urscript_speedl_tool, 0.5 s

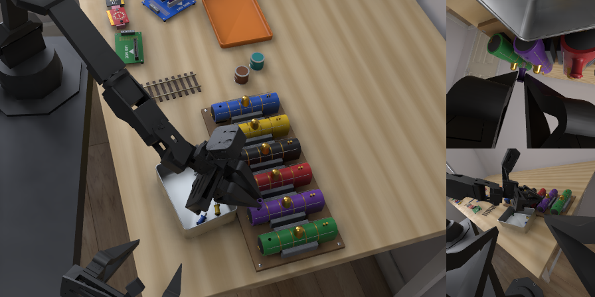R -61 669 259, 42 36 83, 88 6 -48, 66. L 91 754 402, 81 50 -30, 35 -1 94, 10. Camera 836, 4 83 55, 100 -5 0

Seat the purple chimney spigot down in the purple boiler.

speedl(in_tool([0.000, 0.000, 0.000, 0.00, 0.00, 0.00]), a=5) # right
rq_move(0) # right
speedl(in_tool([0.007, 0.001, 0.003, 0.00, 0.00, 0.01]), a=5) # left
rq_move(234) # left
